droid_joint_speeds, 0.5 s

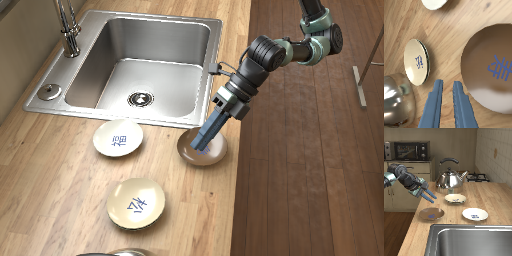R joints -134 33 107 132 -40 -70 -85, 424 181 76, 72 0 -70, -70 -1 -72, 13. Torso joints 683. Camera 749 597 704, -40 -54 -74, -80 59 0

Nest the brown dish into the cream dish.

[-0.63, 1.10, 0.61, 0.14, -1.02, 1.12, 0.85, 0.83, -0.002]
